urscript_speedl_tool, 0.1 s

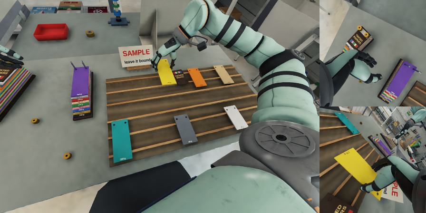R 47 333 384, 1 100 -1, -96 0 -26, 53, tips 15 5 105, 17 71 105, 3 71 106. L -420 277 302, 72 69 9, 69 -72 -7, 30, tips 13 -18 104, 20 -60 106, 5 -61 105. Base. Head -26 49. Camera 425, 8 86 50, 100 -9 0

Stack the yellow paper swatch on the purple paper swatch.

speedl(in_tool([-0.036, 0.235, -0.013, -0.01, 0.02, -0.05]), a=5) # right
rq_move(133) # right
set_thumb([0.000, 0.000, 0.000]) # right
set_index([0.000, 0.000, 0.000]) # right
set_middle([0.000, 0.000, 0.000]) # right
speedl(in_tool([0.000, 0.000, 0.000, 0.00, 0.00, 0.00]), a=5) # left
rq_move(160) # left
set_thumb([0.000, 0.000, 0.000]) # left
set_index([0.000, 0.000, 0.000]) # left
set_middle([0.000, 0.000, 0.000]) # left
set_base([0.000, 0.000, 0.00])
set_head([0.00, 0.00])
